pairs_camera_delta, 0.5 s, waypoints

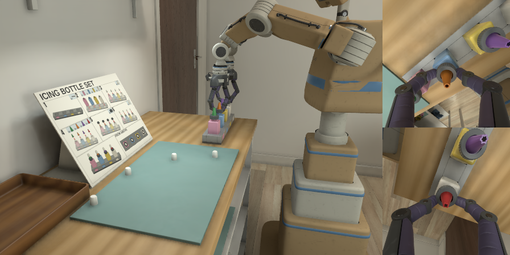R 166 -130 1436, 0 95 31, -100 2 -7, 25, tips 0 -21 145, 0 21 145. L 116 -77 1275, 0 95 30, 79 -18 58, 28, tips 0 23 145, 0 -21 146. Base. Camera 425, 0 -95 -30

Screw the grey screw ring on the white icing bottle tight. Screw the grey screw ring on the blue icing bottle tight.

R: position x=+0 y=+0 z=+1 rotation rx=+0.0 ry=+0.2 rz=+0.0 grip=-15 thumb thumb_x=+0 thumb_y=+19 thumb_z=-7 index index_x=+0 index_y=-23 index_z=-10 | L: position x=+0 y=+0 z=-1 rotation rx=+0.1 ry=+0.0 rz=+0.0 grip=-15 thumb thumb_x=+0 thumb_y=-18 thumb_z=-7 index index_x=+0 index_y=+27 index_z=-11 | base forward=+0 left=+0 turn_left=+0.0
